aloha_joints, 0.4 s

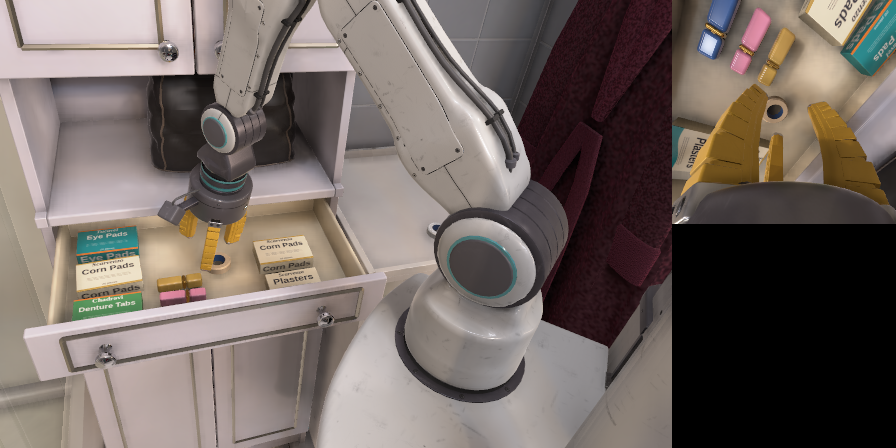R joints 9 41 122 3 79, 472 -63 843, 24 -4 -97, 97 5 24, 57. Torso joints 492. Camera 64 442 1395, 29 -74 -61, -89 -44 11
[0.153, 0.715, 2.129, 0.055, 1.376, 0.56, 0.492]

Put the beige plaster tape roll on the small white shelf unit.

[0.189, 0.793, 1.972, 0.315, 1.265, 0.55, 0.492]
